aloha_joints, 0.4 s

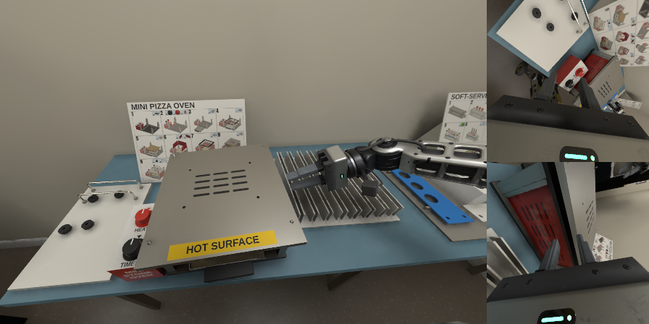R joints 93 78 -114 113 -24 44 -5, 380 -179 1025, 10 90 -42, 1 43 90, 34. L joints 80 107 -63 112 -59 83 -138, 323 415 1135, 31 -40 -86, 48 -72 50, 43. Torso joints 464. Base. Head -8 42. Camera 123 -12 1344, 74 -10 -67, -14 -99 0
[1.396, 1.873, -1.104, 1.959, -1.033, 1.448, -2.401, 0.39, 1.616, 1.365, -1.982, 1.974, -0.426, 0.768, -0.088, 0.31, 0.464, 0.000, 0.000, 0.000, -0.140, 0.733]

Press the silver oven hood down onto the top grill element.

[1.396, 1.873, -1.104, 1.959, -1.033, 1.449, -2.401, 0.39, 1.618, 1.357, -1.981, 1.979, -0.429, 0.756, -0.078, 0.27, 0.464, 0.000, 0.000, 0.000, -0.138, 0.730]
